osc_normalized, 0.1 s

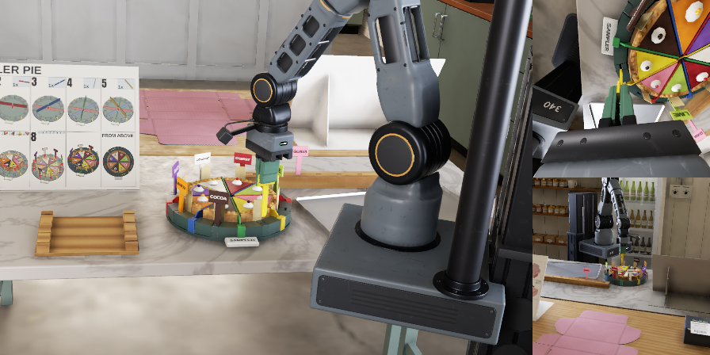R 348 -129 142, 0 0 -100, 76 -65 0, 3. Base. Camera 0 1353 721, 21 -91 -36, -96 -26 8

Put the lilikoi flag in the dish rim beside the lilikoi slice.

[0.001, 0.000, -0.004, -0.004, 0.004, 0.005, 1.00, 0.000, 0.000, 0.000]
